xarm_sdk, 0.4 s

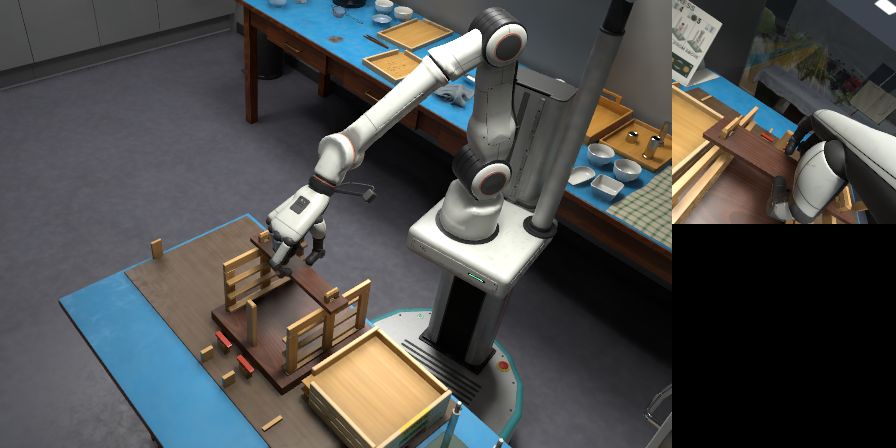R 529 -196 205, 8 8 -99, 98 -17 7, 27, tips 24 34 155, 24 99 157, 9 64 89, -15 61 80, -31 58 74. Base. Camera 1356 468 1255, -63 -43 -65, -62 78 7
arm.set_servo_cartesian([528.9, -195.6, 205.1, 176.1, -5.1, 80.5])
arm.set_gripper_position(166)
arm.move_thumb(24.3, 33.5, 155.5)
arm.move_index(23.6, 99.2, 157.3)
arm.move_middle(9.5, 63.7, 88.7)
arm.move_ring(-14.6, 61.2, 79.8)
arm.move_little(-30.9, 57.6, 74.0)
base.move(0.0, 0.0, 0.0)

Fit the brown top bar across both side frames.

arm.set_servo_cartesian([528.7, -195.8, 203.2, 176.2, -5.2, 80.5])
arm.set_gripper_position(72)
arm.move_thumb(24.2, 37.5, 154.2)
arm.move_index(24.6, 94.2, 156.3)
arm.move_ring(-14.9, 61.5, 79.0)
arm.move_little(-30.0, 57.5, 74.6)
